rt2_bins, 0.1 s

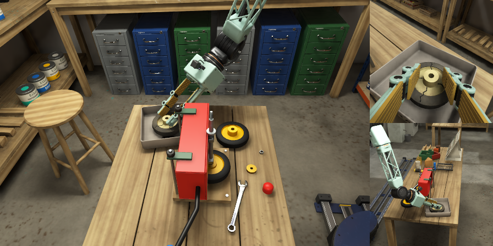R 931 -281 819, 65 50 -58, 61 -79 0, 52. Base. Camera 764 428 1453, 11 -72 -69, -99 -9 -7

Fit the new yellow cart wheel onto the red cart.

0 128 128 132 128 128 128 179 128 128 128
